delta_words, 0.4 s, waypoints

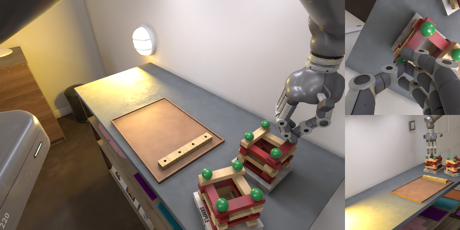R 305 366 397, -1 100 -1, -94 -1 34, 0, tips 0 -8 175, 30 5 176, 0 10 180, -30 3 176. Base. Camera 531, -4 60 80, 100 6 0

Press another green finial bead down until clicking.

R left 2 down 13 near 1 tipaway 0t500503499i500501501m500494498r500502501
